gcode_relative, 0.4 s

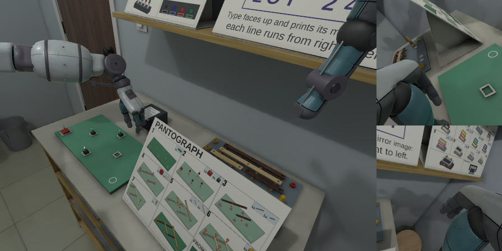R 590 -99 522, 0 -1 -100, 87 -50 0, 119, tips 21 -14 152, 30 130 154, 6 130 155. L 558 558 92, -1 2 -100, -31 95 2, 17, tips 21 -32 153, 23 -84 155, 9 -54 92. Base. Camera 334 -136 609, 48 66 -58, 83 -56 6

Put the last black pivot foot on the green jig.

T2 G91 G1 X66.1 Y-78.9 Z-14.1 A-0.5 B-0.2 C-3.4 S16.7
